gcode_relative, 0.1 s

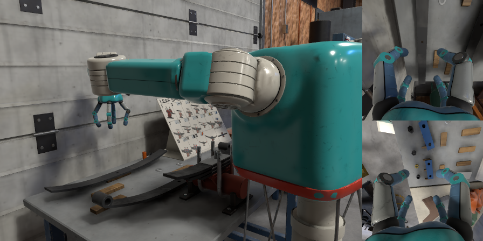R 369 -370 227, 0 1 -100, 80 -60 0, 73, tips 0 -43 123, 43 0 124, 0 43 123, -43 0 123. L 601 293 208, 0 0 -100, -50 -87 1, 77, tips 0 45 123, 45 0 123, 0 -45 123, -45 0 123. Base. Camera -327 668 381, 79 -58 -17, -59 -80 -3

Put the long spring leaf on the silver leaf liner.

T1 G91 G1 X0.0 Y0.0 Z0.0 A0.0 B0.0 C0.0 S73.1
T2 G91 G1 X0.7 Y-0.9 Z-19.6 A0.0 B0.0 C0.0 S80.3
